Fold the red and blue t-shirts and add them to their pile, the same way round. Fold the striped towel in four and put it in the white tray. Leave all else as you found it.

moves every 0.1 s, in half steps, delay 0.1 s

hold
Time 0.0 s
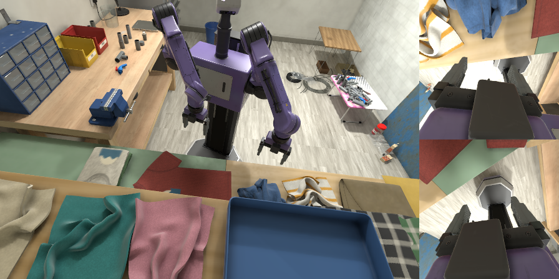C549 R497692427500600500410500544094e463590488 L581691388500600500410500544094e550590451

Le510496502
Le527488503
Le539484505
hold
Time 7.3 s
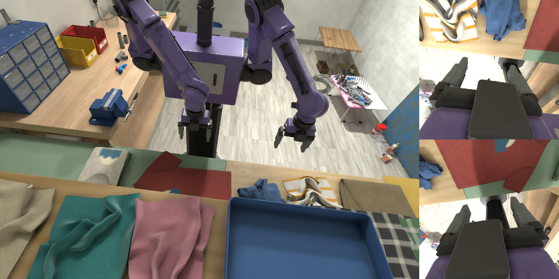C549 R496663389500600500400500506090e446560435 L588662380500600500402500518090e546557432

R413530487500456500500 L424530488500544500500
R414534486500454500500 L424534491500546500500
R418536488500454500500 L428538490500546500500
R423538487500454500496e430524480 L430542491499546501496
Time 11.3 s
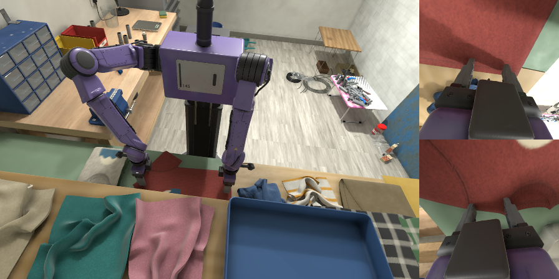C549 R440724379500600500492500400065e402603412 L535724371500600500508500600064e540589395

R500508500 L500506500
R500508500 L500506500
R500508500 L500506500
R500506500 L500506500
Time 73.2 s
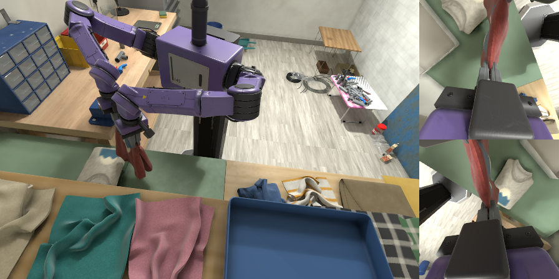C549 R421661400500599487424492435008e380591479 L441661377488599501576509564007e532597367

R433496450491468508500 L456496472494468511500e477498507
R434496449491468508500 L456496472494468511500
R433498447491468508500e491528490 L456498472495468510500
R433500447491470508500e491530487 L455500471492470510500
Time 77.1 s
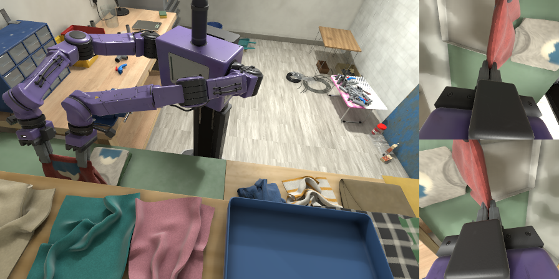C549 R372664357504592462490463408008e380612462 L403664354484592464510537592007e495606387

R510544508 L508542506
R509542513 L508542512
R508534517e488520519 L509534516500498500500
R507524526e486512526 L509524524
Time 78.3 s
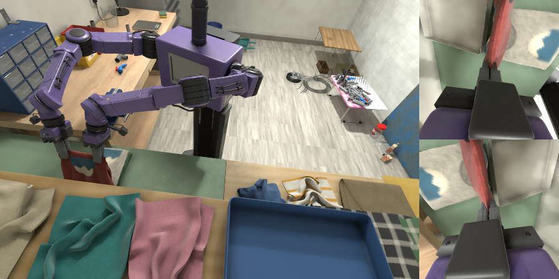C549 R376678374505593463490464407008e373616478 L407678370484593466510536593007e497604386

R506530546503500500500 L506530546501500499500
R505532547503500500500 L506530546
R506532546 L505530544504500499500e491508505
R506532546503498500500 L505532544e493510504
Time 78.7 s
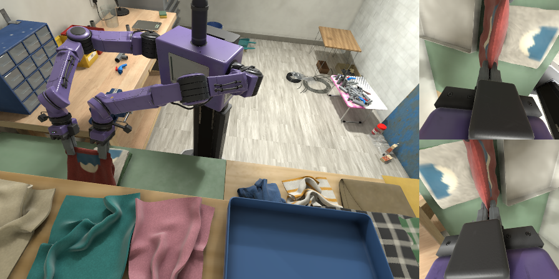C549 R377682381505593464490465407008e372617483 L408682377484593467510535593007e495603387

R505534544504500499500 L507534543e491512505
R505534541504500499500 L505536544503500500500
R507536540504500499500 L505536541503500500500
R505534538 L504532537
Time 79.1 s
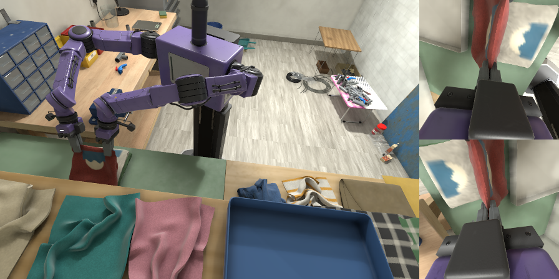C549 R377688388505594466489467406008e371619489 L409688385484594469511533594007e494605388

R504532534504498499500 L506530533503500500500
R503526527 L504526529
R503520521 L503520521503500500500
L501512513
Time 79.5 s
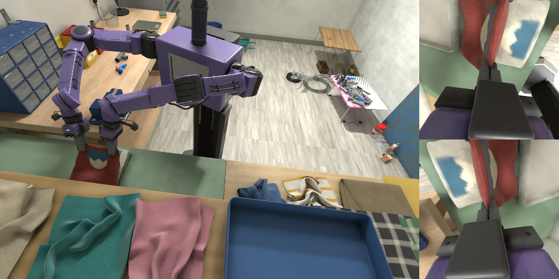C549 R378694394506595468490469406008e370620493 L409694391484594470511532594007e492606390

hold
hold
hold
hold
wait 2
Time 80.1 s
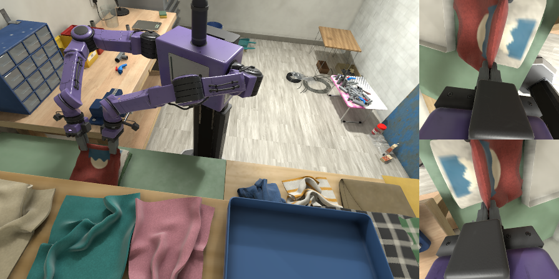C549 R378695396506595468490469405008e370621494 L409695392484594471511531594007e492607391

hold
Re502482493
Re503464489
R501500499e505454485
Re506452483
R501500501e509448481
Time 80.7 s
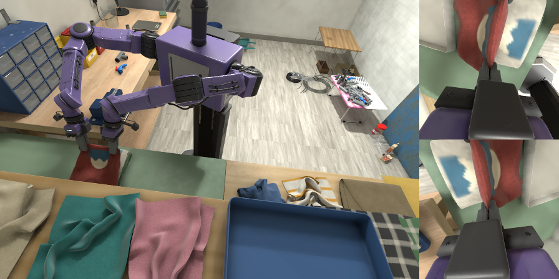C549 R379695396506595468490469406008e371614492 L409695392484594471511531594007e492607391

Re512444478
Re515442475
hold
hold
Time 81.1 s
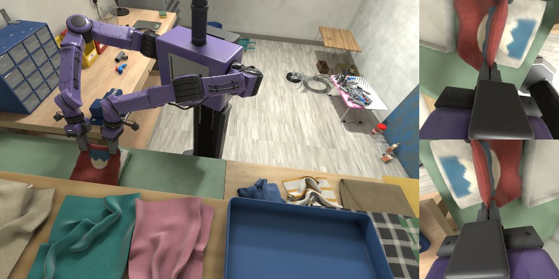C549 R379695396506595468490469406008e372607489 L409695392484594471511531594007e492607391

R499500501
hold
hold
hold
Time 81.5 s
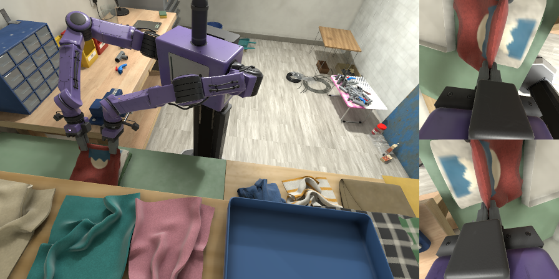C549 R378695396506595468490469406008e373605488 L409695392484594471511531594007e492607391

R503506506501500501500 L503506506
R502514514 L505514514503498500500
R503522524503500500500 L504524526e496514501
R504528531503500500500 L506530533504500499500e496528496
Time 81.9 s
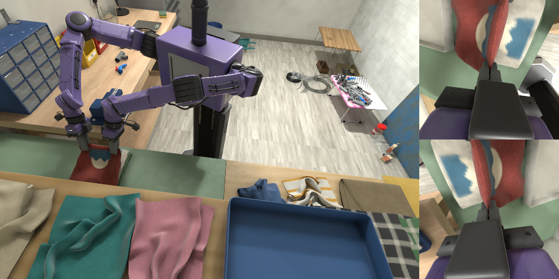C549 R379697398506595469490470405008e373605489 L410697394485595471510530595007e491608391

R505532536504500499500 L505532536504500499500e495536494
R505534536506502500500 L505534536506500500500e496532496
R504532534 L505532536e494534497
R504532534 L504532534503500500500e496534498
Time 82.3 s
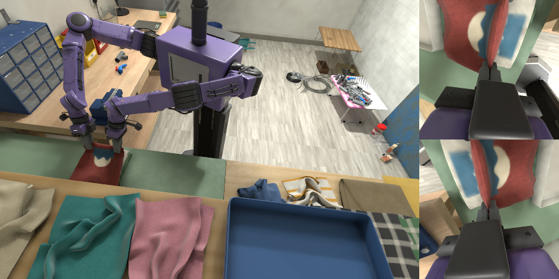C549 R379703404505596471489472405008e372607491 L411703400485595474510528595007e490613390

R504530531503500500500 L504530534503500500500e493534501
R504530531 L504530531503500500500e499532499
R504528529503498500500 L504528529503500500500e499532499
R504526526503498500500 L504528526e497534500
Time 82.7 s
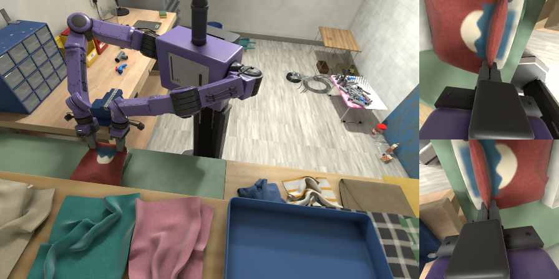C549 R380708408505596472489473404008e372608493 L411708405485596475510527596007e490618390

R505522523 L503522521
R503520519 L503520519
R502516514 L502516514e497518503
R501512510 L501510510e500516497
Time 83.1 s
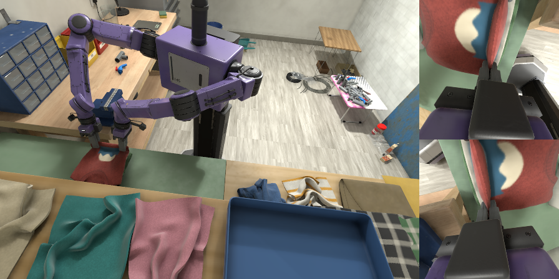C549 R380712412506596473489474404008e372609495 L412712409485596476510526596007e489622391

L500506506
hold
hold
hold
R499500501500500500505 L500500500501500499506
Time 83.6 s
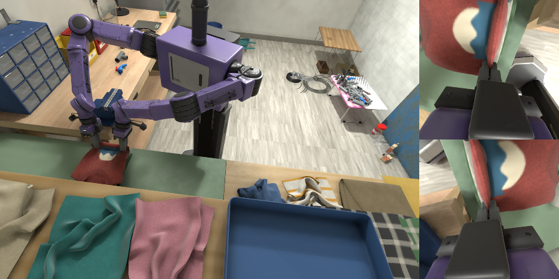C549 R380713413505596473489474404008e372610495 L412712410485596475510526596007e489625391

R500500503501500499527 L501500501503500500527
R500494503 L500496503
R501488504 L500490506503500500530
R501478507504500499500 L501480507504500499500
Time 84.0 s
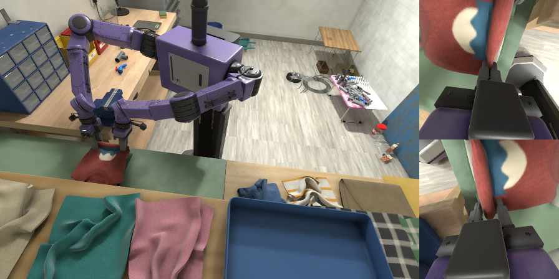C549 R380713413506596474489474404035e371610495 L412712410485596476511526596007e489624391

R501468510507500499505 L501468510507500499512
R501456510510500499500 L501456510510500499500
R502448509510500499507 L502448509510500499506e515478484
R501440501510500499500 L504440502510500499500e515478481
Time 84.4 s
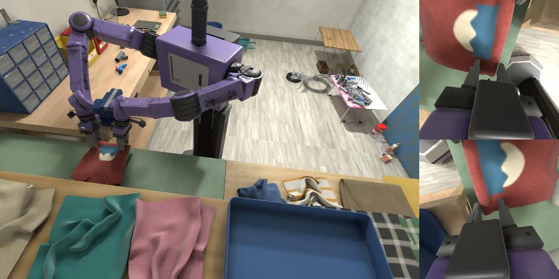C549 R380708415506597477489478403040e372608498 L412708411486597480511522597040e490622390

R502434493510500499506 L505434493507500499507e521472478
R502426482 L507426480507500499500e522464477
R503422470507500499505 L510422469507500499505e530460473
R502418463 L512418462e531464472
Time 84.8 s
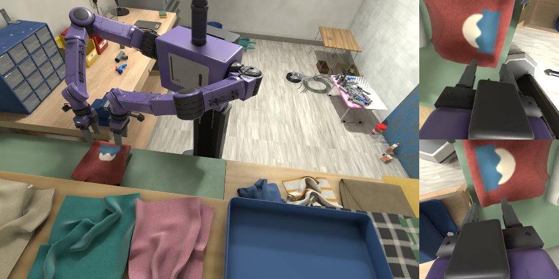C549 R381695414507598482489483402058e374602498 L413695410486598485511517598058e494615385

R503420459506500500500 L512420459504500499500
R503432465 L510432461
R501446469503500500500 L509448468
R499468482 L504468480501500499500
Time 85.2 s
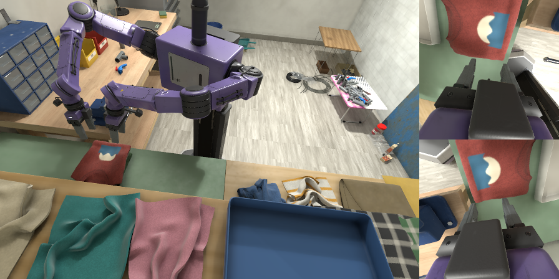C549 R381682407507599485489486402058e376596493 L415682403486598487511514598058e499610381

R500486492501500499503 L502486493501500499503
R500496497
hold
hold
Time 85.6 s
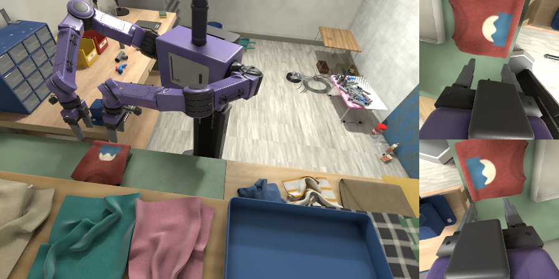C549 R381679405507599486489487402061e376595492 L415679402487598488511513598061e500609381

hold
hold
B500500504
B500500515
B500500531
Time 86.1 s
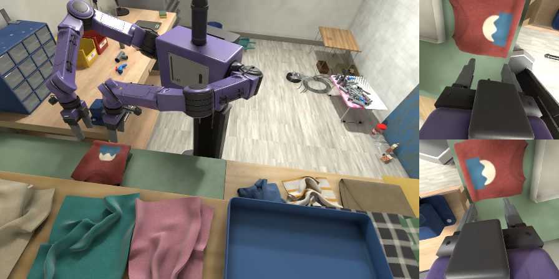C549 R381679405507599486489487401061e376595492 L415679401487598488510513599061e500609381

R503500497 L504500496 B500500547
B500500559
R504500496 B500500567
B500500570
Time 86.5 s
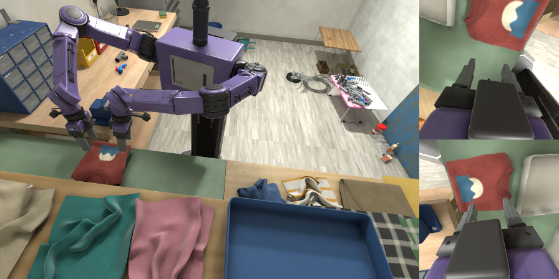C549 R396679384510599487507487401061e376595468 L431679386489598486493513599061e518609381

R501498499 B500500569
B500500564
B500500555
R500500503 B500500543
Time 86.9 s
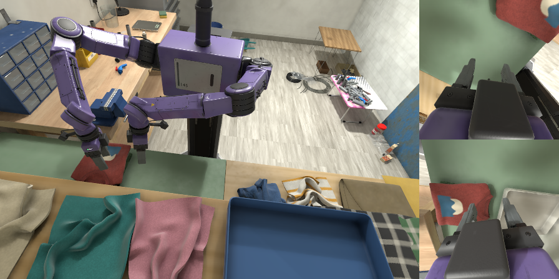C549 R415679366512599489524487404061e379595449 L448679375492598484476513596061e533609384

B500500528
B500500512
R496500504 L494500503
hold
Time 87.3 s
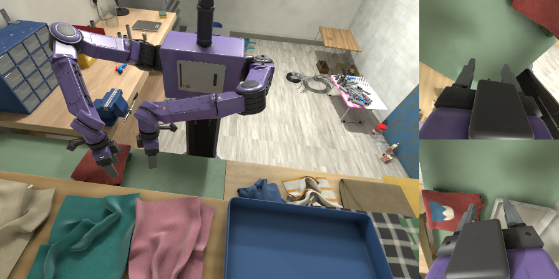C549 R423679361512599490530487406061e383595437 L455679371493598484469513594061e541609387

hold
hold
hold
hold
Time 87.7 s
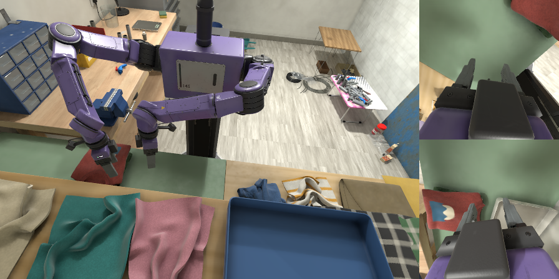C549 R422679361513599490530487406061e382595438 L455679371493598484469513594061e541609387

Re489522502
Re480540505
Re474556507
R500500500e477558505
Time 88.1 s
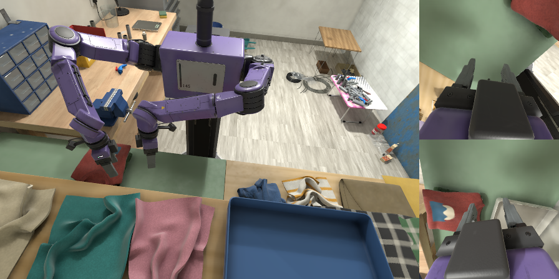C549 R422679361513599490530487406061e381598438 L455679372493598484469513594061e541609387

Re480556505
Re483554505
R503500503500502500500e487546504 L508500500
R510500508501508501500e493522504 L531498499500496500500
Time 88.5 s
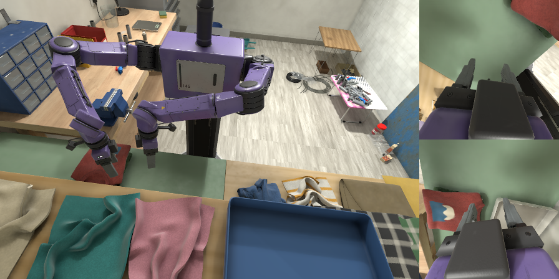C549 R423679361512599490530487406061e376610439 L455679372493598484470513594061e541609387

R521500514503516503500e502500496 L561494496500490500500
R539498522506526503500 L594490493503484500500
R553498528506532503500 L619490491503480500500e605472488
R560498530506536503500 L631490492503480500500e618476493
